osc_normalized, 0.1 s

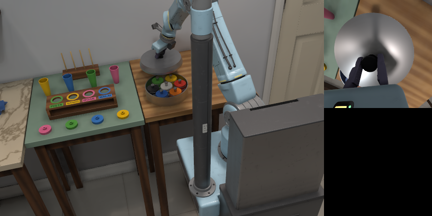R 635 160 996, 31 24 -92, 62 -79 0, 33. Base. Camera -740 396 1798, 77 -12 -63, -21 -97 -8

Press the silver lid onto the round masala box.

[-0.141, 0.007, -0.005, -0.001, -0.004, 0.023, 0.99, 0.000, 0.000, 0.000]
